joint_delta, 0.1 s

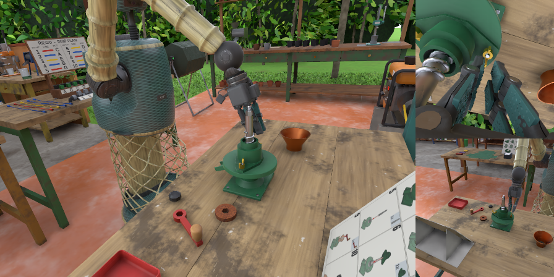R joints 144 8 15 99 -27 -29 15, 844 -134 164, 35 7 -94, -21 98 0, 13. Torso joints 505. Base. Camera 1206 -730 453, -63 66 -41, 74 66 -8

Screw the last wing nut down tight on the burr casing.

R465486505414580319425523 T499 B500500500
